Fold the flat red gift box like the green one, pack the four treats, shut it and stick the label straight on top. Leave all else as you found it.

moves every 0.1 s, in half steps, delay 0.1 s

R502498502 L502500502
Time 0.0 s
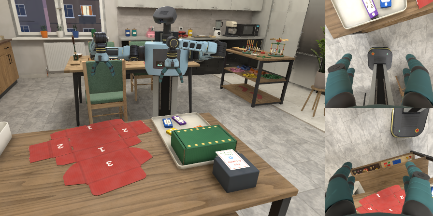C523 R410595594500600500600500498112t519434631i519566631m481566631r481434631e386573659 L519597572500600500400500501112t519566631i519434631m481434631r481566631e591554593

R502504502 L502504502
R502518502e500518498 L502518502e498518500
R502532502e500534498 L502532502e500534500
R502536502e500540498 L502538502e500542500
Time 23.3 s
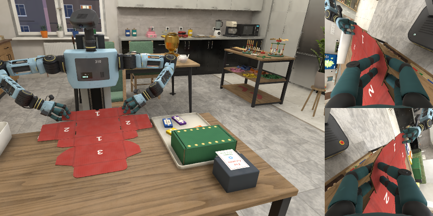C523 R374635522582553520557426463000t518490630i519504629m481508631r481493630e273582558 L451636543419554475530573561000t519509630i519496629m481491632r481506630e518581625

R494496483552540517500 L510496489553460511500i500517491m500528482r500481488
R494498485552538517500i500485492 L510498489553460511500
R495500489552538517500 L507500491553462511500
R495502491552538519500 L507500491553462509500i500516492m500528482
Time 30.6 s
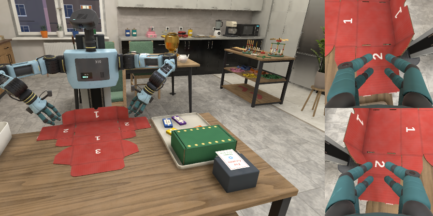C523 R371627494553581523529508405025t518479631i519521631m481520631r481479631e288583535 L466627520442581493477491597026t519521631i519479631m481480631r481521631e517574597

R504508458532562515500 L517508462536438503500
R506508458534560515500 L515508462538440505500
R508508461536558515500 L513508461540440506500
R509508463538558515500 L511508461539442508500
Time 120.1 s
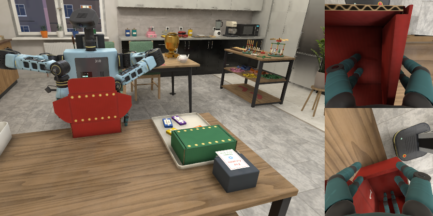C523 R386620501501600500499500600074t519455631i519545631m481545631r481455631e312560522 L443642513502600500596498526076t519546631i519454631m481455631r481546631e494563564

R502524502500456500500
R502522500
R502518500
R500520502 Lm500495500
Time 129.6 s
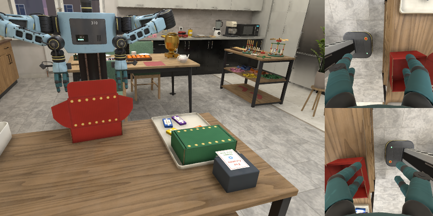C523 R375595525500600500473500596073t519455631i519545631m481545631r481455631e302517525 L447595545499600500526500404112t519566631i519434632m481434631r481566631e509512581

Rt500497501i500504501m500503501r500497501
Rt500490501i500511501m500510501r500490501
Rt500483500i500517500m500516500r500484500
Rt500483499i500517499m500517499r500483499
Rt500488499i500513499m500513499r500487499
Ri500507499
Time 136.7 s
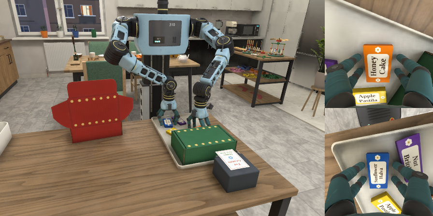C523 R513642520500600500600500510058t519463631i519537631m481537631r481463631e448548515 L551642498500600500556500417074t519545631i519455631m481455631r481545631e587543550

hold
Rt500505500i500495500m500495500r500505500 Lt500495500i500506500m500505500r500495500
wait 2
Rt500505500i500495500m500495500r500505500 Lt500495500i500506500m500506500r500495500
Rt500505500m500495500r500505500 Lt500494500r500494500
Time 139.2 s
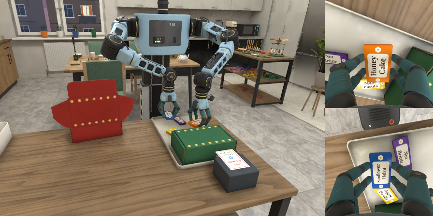C523 R512627519500600500599500515040t519476631i519532631m481533631r481477631e444541513 L551628499500600500556500417051t519532630i519464631m481464631r481532630e592535550

R467414502500438502500e458446496 L510412556500512500500
R464438501502428502500e460456500 L513436562502514500500
R462450501502424502500e461460503 L513450562502514500500
R462456501502424500500e463462505 L513456564502514500500
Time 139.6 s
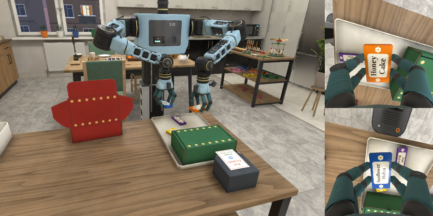C523 R507613519500600500587500550040t519476631i519532631m481533631r481477631e437531512 L553613508500600499550499413051t519532630i519464631m481464631r481532630e602523554

R461458503502426500500 L513458564502514500500
R461462503500426500500 L511460566502514500500
R461466503500426502500 L511464566502514500500
R461468503500426502500 L513466566502516500500
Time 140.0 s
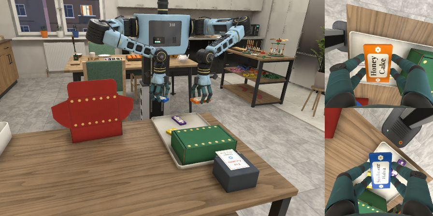C523 R500605519501600500555500584040t519476631i519532631m481533631r481477631e429524513 L555606519500600499542499409051t519532630i519464631m481464631r481532630e610518561

R462468501502426502500 L513468564502516500500
R464468501502426500500 L513468564502514500500
R464470501500426500500e463478517 L511468564502514498500e527480538
R461470503500426500500e463478519 L511468564500514498500e525480540
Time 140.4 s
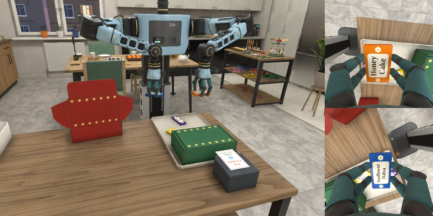C523 R493600519500600500512500599040t519476631i519532631m481533631r481477631e421521516 L558600530499600500534500406051t519532630i519464631m481464631r481532630e616515568

R463470503500430502500 L510470560500514500500e524482542
R475480503500450502500 L508478544
R488490502
R496496499500492500500 L503496506502502498500
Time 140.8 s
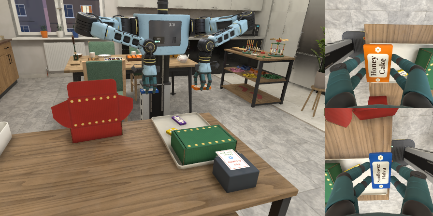C523 R487595520500600500475500597040t519476631i519532631m481533631r481477631e415517519 L560596539499600499527499404051t519532630i519464631m481464631r481532630e620512576

hold
hold
hold
B499496500
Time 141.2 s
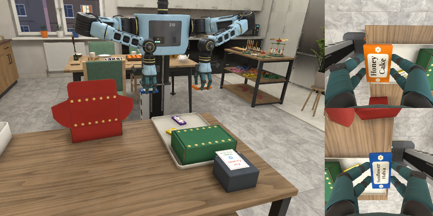C523 R487595519500600500473500596040t519476631i519532631m481533631r481477631e414517520 L560596539500600500526500404051t519532630i519464631m481464631r481532630e621512576

B498489501
R497500504 B497480502
B496473502
L490498501 B495466502
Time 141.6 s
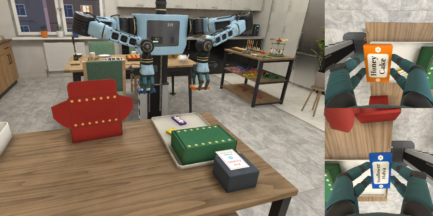C523 R481595519500600500473500596040t519476631i519532631m481533631r481477631e407517519 L553596539500600500527500404051t519532630i519464631m481464631r481532630e613512575

B493459503
B492452503
B492447504
B491443504
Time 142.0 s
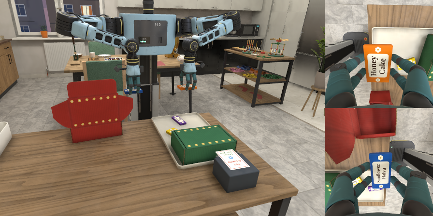C523 R464595517500600500472500596040t519476631i519532631m481533631r481477631e394517516 L536596537500600500528500404051t519532630i519464631m481464631r481532630e599512575

B490440504
B490437504
B490435505
B490434505
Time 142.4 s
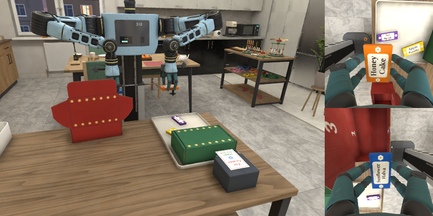C523 R439595513500600500471500596040t519476631i519532631m481533631r481477631e369517512 L511596535500600500529500404051t519532630i519464631m481464631r481532630e574512573

B490434505
B490435505
B490437505
B491441504
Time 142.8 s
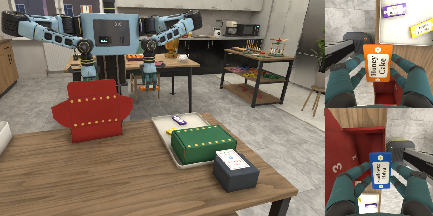C523 R408595508500600500469500595040t519476631i519532631m481533631r481477631e336517505 L480596531500600500531500405051t519532630i519464631m481464631r481532630e539512570

R502498502 B491445504
B492450504
B493455503
B494462502
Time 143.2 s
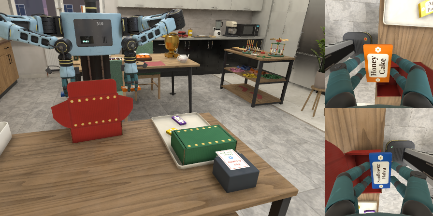C523 R387595505500600500468500595040t519476631i519532631m481533631r481477631e315517501 L458595528500600500532500405051t519532630i519464631m481464631r481532630e517512568

B495469502
B496476502
B497483501
B499492501
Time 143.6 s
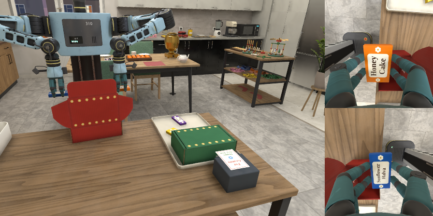C523 R377595503500600500468500595040t519476631i519532631m481533631r481477631e306517499 L448595527500600500532500405051t519532630i519464631m481464631r481532630e508512567

hold
hold
hold
hold
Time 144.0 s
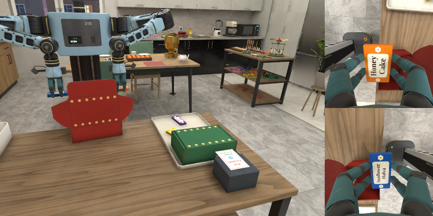C523 R377595503500600500468500595040t519476631i519532631m481533631r481477631e304517498 L448596527500600500532500405051t519532630i519464631m481464631r481532630e506512567

hold
hold
hold
hold
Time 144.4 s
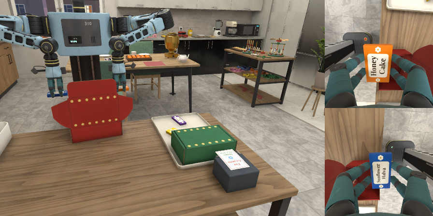C523 R376595503500600500468500595040t519476631i519532631m481533631r481477631e304517499 L447595527500600500532500405051t519532630i519464631m481464631r481532630e506512567

L496502497
L472518472
L441538443
L420552422
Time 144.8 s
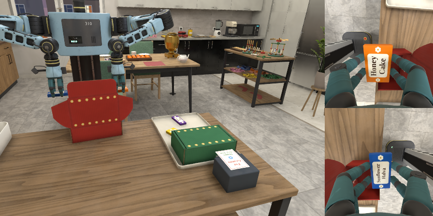C523 R377595503500600500468500595040t519476631i519532631m481533631r481477631e304517499 L445597524500600500532500405051t519532630i519464631m481464631r481532630e505512565

L411558413
L413562415498498502500e410544407
L416568420e406552418
L427582429e410560435
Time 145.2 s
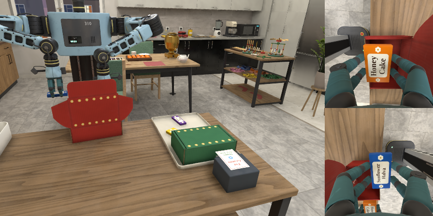C523 R376595502500600500468500595040t519476631i519532631m481533631r481477631e304517498 L430608509500600501533501405051t519532630i519464631m481464631r481532630e491519546

L440594439e416568450
L459600458
Rt500506499 L479598477
L493588491
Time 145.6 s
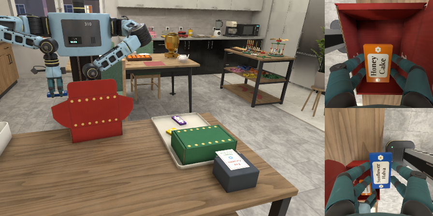C523 R376595502500600500468500595040t519476631i519532631m481533631r481477631e304518499 L420627498500600501533501406051t519532630i519464631m481464631r481532630e474533536

L500576498
L504568501
L502562502
L502542502
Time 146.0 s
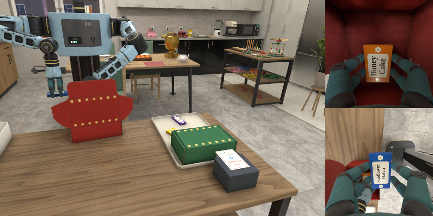C523 R376595503500600500468500595040t519475631i519532631m481533631r481477631e304518499 L420639497500600500533500406051t519532630i519464631m481464631r481532630e471539536

hold
L502504502
hold
Lm500512498r500489499
Lt500494500i500511499m500509499r500492500
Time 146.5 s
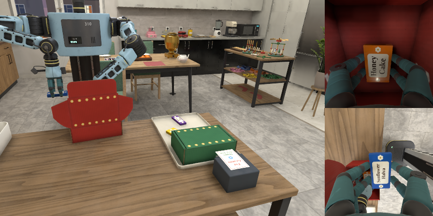C523 R376595503500600500468500595040t519475631i519532631m481533631r481477631e304518499 L420643498500600500533500406051t519532631i519464631m481464631r481532631e469543536

Lt500498500i500504500m500503500r500497500
Lt500501500i500499500m500499500r500501500
L502502502t500503500i500497500m500497500r500503500
Lt500505500i500495500m500495500r500505500
Lt500507500i500494500m500494500r500507500
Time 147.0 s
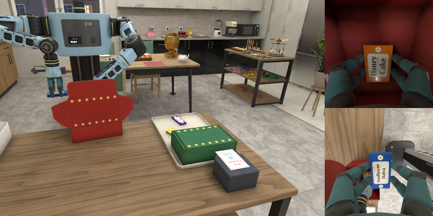C523 R376595503500600500468500595040t519475631i519532631m481533631r481477631e304518499 L420643497500600500533500406055t519534631i519463631m481462631r481534631e469543536

Lt500507500i500494500m500494500r500508500
Lt500506500i500494500m500495500r500507500
R504502499 L502494502t500504500i500495500m500496500
R516520484 L502458502r500504500e509470495
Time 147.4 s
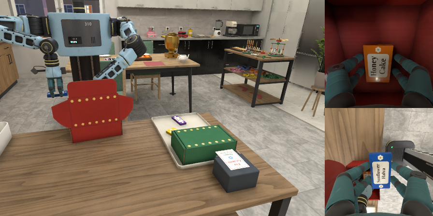C523 R376595503500600500468500595040t519475631i519532631m481533631r481477631e304518499 L420643497500600500533500406068t519542631i519458631m481457631r481541631e469543536

R533540466 L502414502t500498500i500504500m500503500r500497500e523442495
R550552457 L507384509t500493500i500511500m500510500r500489500e540422502
R562554460500498500500 L515378520t500498500i500503500m500502500r500497500e551426511
R573548472 L531386537t500494500i500507500m500508500r500493500e559428522
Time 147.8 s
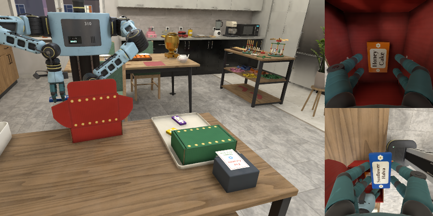C523 R381601497500600500468500595040t519475631i519532631m481533631r481477631e310520496 L420631498500600499533499406065t519541631i519459631m481458631r481540631e473535536

R581542485 L545396553t500502500i500498500m500499500r500503500e570432534
R589532500 L559410567r500503500e576436549
R593528511 L566422578t500503500e580446562
R597524518 L571432583e581454574
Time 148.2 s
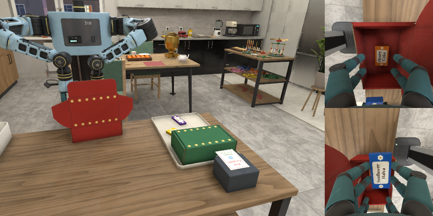C523 R394609493499600501467499594040t519475631i519532631m481533631r481477631e325524492 L427612505500600499533499406061t519539631i519462631m481462631r481538631e485522542

R596526520 L573438587e577458583
R592538521 L573442585504502499500
R584554520 L566446580
R563572515 L548462559
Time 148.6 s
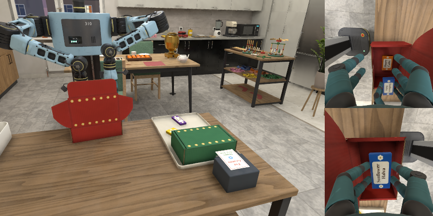C523 R411615496499600501467499594040t519475631i519532631m481533631r481477631e341530492 L440601519499600499533499406063t519540631i519460631m481460631r481539631e500514556

R537582507 L527478536
R514580502 L510490516
R502572498498500498500
R498564498 L498498502500500500500
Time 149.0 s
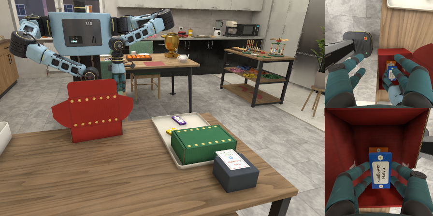C523 R420630498499600501467499594040t519475631i519532631m481533631r481477631e353541496 L447596527500600500532500405063t519540631i519460631m481460631r481539631e506512566

R498558500e516528514
R500538502
hold
hold
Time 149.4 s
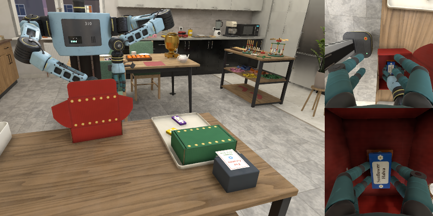C523 R420639498500600501467499594040t519475631i519532631m481533631r481477631e355544498 L447595527500600500532500405063t519540631i519460631m481460631r481539631e506512567

hold
hold
hold
L498498502
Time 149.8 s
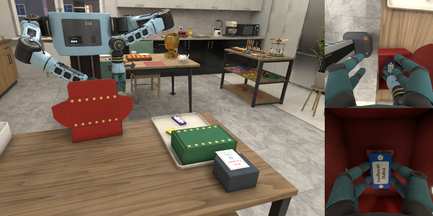C523 R420639498500600500467500594040t519475631i519532631m481533631r481477631e355544498 L447595527500600500532500405063t519540631i519460631m481460631r481539631e506512567

hold
L496498499
hold
hold
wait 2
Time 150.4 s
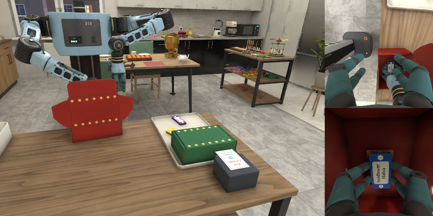C523 R420639498500600500467500594042t519475631i519533631m481534631r481476631e355544498 L446595527500600500532500405063t519540631i519460631m481460631r481539631e506512566

Rt500503499i500494499m500492498r500506498
Rt500501500i500501500m500501500r500501500
Rt500498500i500502500m500502500r500498500
Rt500496500i500504500m500504500r500496500
Rt500491500i500505500m500505500r500489500
Ri500505500m500505500r500488500
Ri500501500m500501500r500487500
R498500502i500497500m500496500r500494500
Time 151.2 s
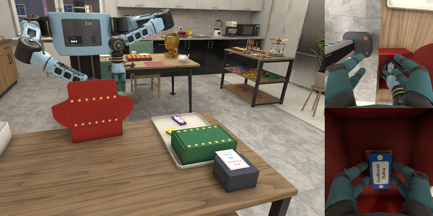C523 R420639498500600500467500594053t519468631i519537631m481538631r481470630e355545498 L446595527500600500532500405063t519540631i519460631m481460631r481539631e506512566

R498476502r500500501
R498432502
R488394502i500498500
R471380504r500501500
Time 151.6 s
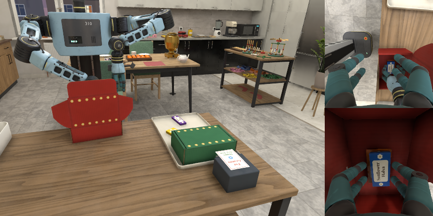C523 R420633498500600500467500594053t519466631i519535631m481535631r481465631e352539496 L447595527499600500532500405063t519540631i519460631m481460631r481539631e506512566

R446388509e437426473
R422402511e416434478
R401418514e399442486 L498498502
R391428515e392448493
